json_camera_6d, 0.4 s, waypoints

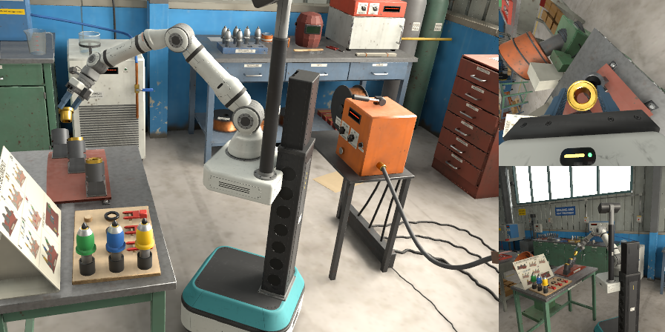R -737 -231 2048, -56 83 -7, 22 22 95, 57. Base. Camera 999, 8 -89 -45
{"arm": {"position": [-0.737, -0.231, 2.048], "rotation": [-0.802, -0.515, 0.302, 0.215, 0.221, 0.951], "gripper": 0.057}, "base": [0.000, 0.000, 0.000]}

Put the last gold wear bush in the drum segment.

{"arm": {"position": [-0.740, -0.227, 2.060], "rotation": [-0.807, -0.496, 0.320, 0.240, 0.219, 0.946], "gripper": 0.043}, "base": [0.000, 0.000, 0.000]}
